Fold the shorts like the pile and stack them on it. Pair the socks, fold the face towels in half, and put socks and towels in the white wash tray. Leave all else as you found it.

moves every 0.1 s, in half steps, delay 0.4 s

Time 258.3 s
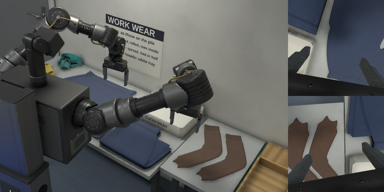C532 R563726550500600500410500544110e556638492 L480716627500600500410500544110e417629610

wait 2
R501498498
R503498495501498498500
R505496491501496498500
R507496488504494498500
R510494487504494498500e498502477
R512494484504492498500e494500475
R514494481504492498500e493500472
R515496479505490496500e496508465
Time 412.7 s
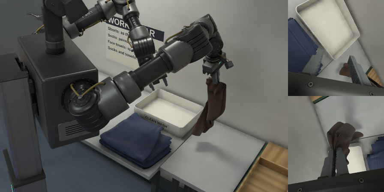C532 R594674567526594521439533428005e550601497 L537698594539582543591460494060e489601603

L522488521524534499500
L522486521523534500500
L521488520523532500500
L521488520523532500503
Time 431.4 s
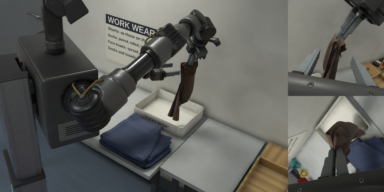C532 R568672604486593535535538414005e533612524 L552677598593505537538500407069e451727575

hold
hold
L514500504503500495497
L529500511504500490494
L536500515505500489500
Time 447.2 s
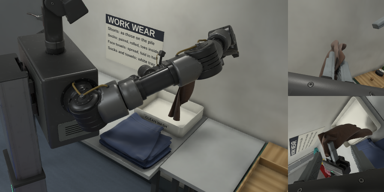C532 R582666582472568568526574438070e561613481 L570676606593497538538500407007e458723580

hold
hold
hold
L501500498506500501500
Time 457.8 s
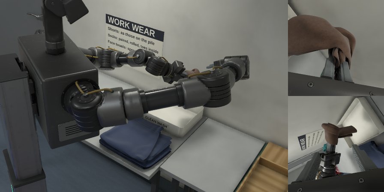C532 R588672576469558576522582447070e566625470 L572695611581545538553416487007e467687631

hold
hold
hold
hold
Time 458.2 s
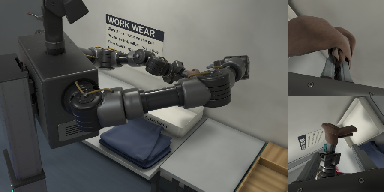C532 R588672576469558576522582447070e566625470 L572695611581545538553416487007e467687631

hold
hold
hold
hold
hold
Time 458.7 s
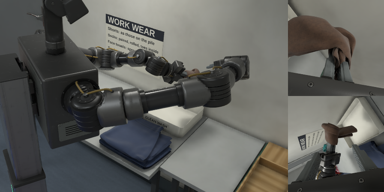C532 R588672576469558576522582447070e566625470 L572695611581545538553416487007e467687631

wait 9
L500494500514506499500
L500490500528510501500
L501486503537512501500
L501490503537512501500
L501488503538512500500
L502488501537512501500
L500488500538514502500
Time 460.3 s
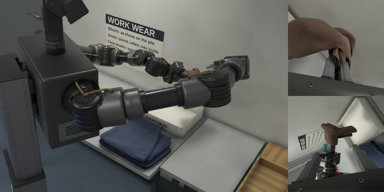C532 R588672576469558576522582447070e566625470 L572694611582540540552419473007e467678636

L500490500538514502500
L500488500537512501500
L500490500540512504500
L500494500556516516500
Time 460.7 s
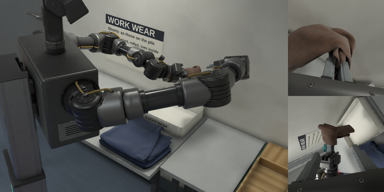C532 R588673576469558576522582447070e566625470 L572692611585531543550428452007e470661641

L501496503573518531500
L500500500584520540500
L500500500585520541500e524450472
L500500500586520539500
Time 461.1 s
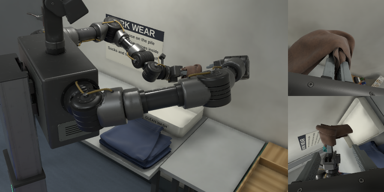C532 R588672576469558576522582447070e566625470 L572690611588521542546445430007e475643639

L500500500588518540500
L498500499587518542500
L498500499585518541500
L500500500585520541500
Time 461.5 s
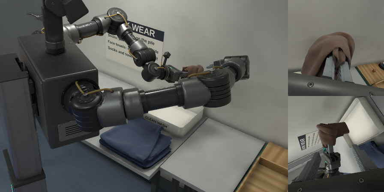C532 R588672576469558576522582447070e566625470 L572689611589520541540511409007e480632633

L500500500580518538500
L500498500553512525500
L500500500523504512500
hold
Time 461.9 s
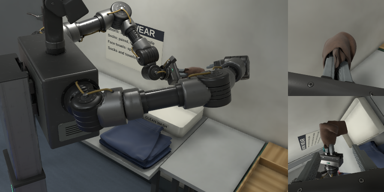C532 R588673576469558576522582447070e566625470 L572689611589520541517569429007e486624624

R499500502
hold
hold
hold
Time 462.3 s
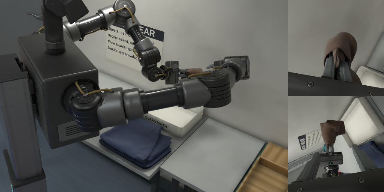C532 R588672575469558576522582447070e566625470 L572689611588521542505585447007e488621620

hold
hold
hold
hold
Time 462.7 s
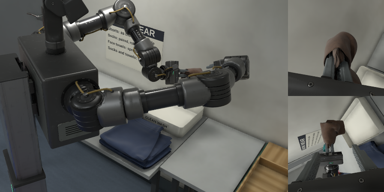C532 R588673575469558576522582447070e566625470 L572689611588521542505585447007e488621620

hold
hold
hold
hold
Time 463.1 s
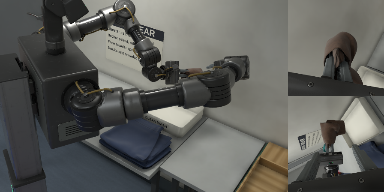C532 R588673576469558576522582447070e566625470 L572689611588521542505585447007e488621620

hold
L498492499512502496500
L497484498526502492500
L498480496533502492500
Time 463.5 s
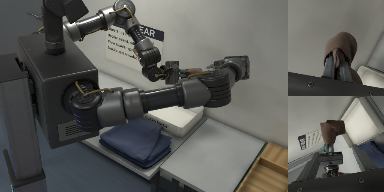C532 R588673575469558576522582447070e566625470 L572689611588521542505585447007e488621620

L499482494533500492500
L498480496534500490500
L497482498534502490500
L497480498534502490500
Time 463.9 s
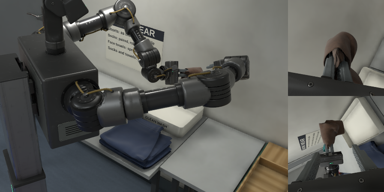C532 R588673575469558576522582447070e566625470 L572687611589514543507589456007e489621618

L498480496535500493500
L498488496547498508500
L498496499564496523500
L500500500574494532500
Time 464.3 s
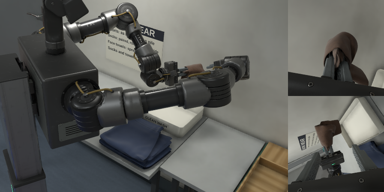C532 R588673576469558576522582447070e566625470 L572683610590497543513597479007e492624614

L500500500575492534500
L500500500573492533500
L500500500573492533500
L500500500573492533500e503508495
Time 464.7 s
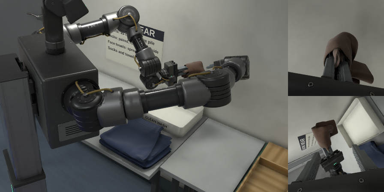C532 R588673576469558576522582447070e566625470 L571682610590491542504599512007e494627612

L500500500575492534500e499500502
L499500502575492534500e497498505
L499500502571494534500
L500498500547494522500
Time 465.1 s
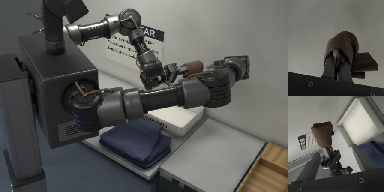C532 R588673575469558576522582447070e566625470 L571682610590491542481580557007e495629610

hold
hold
hold
hold
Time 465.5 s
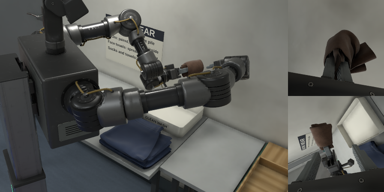C532 R588673576469558576522582447070e566625470 L571682610590491542463535586007e495629609

hold
hold
hold
hold
